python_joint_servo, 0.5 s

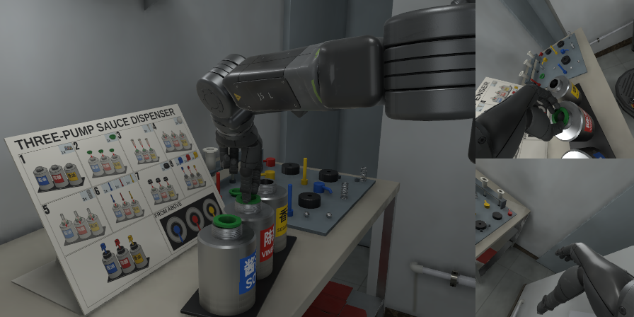R joints -55 145 54 47 138 -66 -31, 628 -316 370, 0 0 -100, 83 56 0, 96, tips 15 -12 123, 21 106 124, 4 106 125, -13 107 122, -28 104 102. L joints 83 131 -91 117 122 -57 -57, 187 510 157, 1 0 -100, -85 52 -1, 24, tips 16 -27 124, 23 -68 125, 6 -65 124, -10 -40 64, -21 -39 58. Torso joints 329. Base. Camera -482 796 421, 89 -36 -27, -37 -93 0
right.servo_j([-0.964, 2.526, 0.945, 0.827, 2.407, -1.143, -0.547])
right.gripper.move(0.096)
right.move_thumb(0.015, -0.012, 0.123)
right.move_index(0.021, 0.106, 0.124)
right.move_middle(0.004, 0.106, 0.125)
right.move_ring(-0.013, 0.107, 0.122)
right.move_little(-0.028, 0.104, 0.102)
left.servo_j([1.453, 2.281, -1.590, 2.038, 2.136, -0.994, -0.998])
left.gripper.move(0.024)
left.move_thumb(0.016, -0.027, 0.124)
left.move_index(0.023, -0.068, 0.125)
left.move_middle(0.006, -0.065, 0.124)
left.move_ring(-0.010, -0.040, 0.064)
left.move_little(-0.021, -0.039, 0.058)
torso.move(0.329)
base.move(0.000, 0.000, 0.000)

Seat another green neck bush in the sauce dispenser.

right.servo_j([-0.964, 2.529, 0.945, 0.824, 2.407, -1.144, -0.546])
left.servo_j([1.395, 2.326, -1.614, 2.111, 2.047, -0.820, -0.786])
left.gripper.move(0.007)
left.move_thumb(0.015, -0.034, 0.123)
left.move_index(0.023, -0.065, 0.125)
left.move_middle(0.006, -0.064, 0.124)
left.move_ring(-0.010, -0.040, 0.059)
left.move_little(-0.021, -0.040, 0.054)
